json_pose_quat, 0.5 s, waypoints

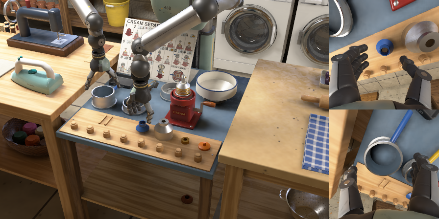R 457 -264 96, 0 0 -100, -58 82 1, 126, tips 0 -76 145, 23 74 146, 0 74 147, -23 74 146. L 594 4 84, -3 -3 -100, 44 90 -4, 76, tips 0 47 145, 23 -45 146, 0 -47 147, -23 -45 146. Base. Camera 1735 573 1010, -76 -31 -58, -37 93 -1
{"right": {"position": [0.457, -0.264, 0.096], "rotation": [0.002, 0.302, -0.953, -0.002], "gripper": 0.126, "thumb": [0.000, -0.076, 0.145], "index": [0.023, 0.074, 0.146], "middle": [0.000, 0.074, 0.147], "ring": [-0.023, 0.074, 0.146]}, "left": {"position": [0.594, 0.004, 0.084], "rotation": [0.009, -0.228, -0.974, 0.018], "gripper": 0.076, "thumb": [0.000, 0.047, 0.145], "index": [0.023, -0.045, 0.146], "middle": [0.000, -0.047, 0.147], "ring": [-0.023, -0.045, 0.146]}, "base": [0.000, 0.000, 0.000]}

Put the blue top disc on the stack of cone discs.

{"right": {"position": [0.457, -0.264, 0.097], "index": [0.023, 0.073, 0.147], "middle": [0.000, 0.073, 0.147]}, "left": {"position": [0.594, 0.004, 0.061], "rotation": [0.008, -0.227, -0.974, 0.018], "gripper": 0.059, "thumb": [0.000, 0.037, 0.145], "index": [0.023, -0.034, 0.146], "middle": [0.000, -0.037, 0.147], "ring": [-0.023, -0.034, 0.146]}}
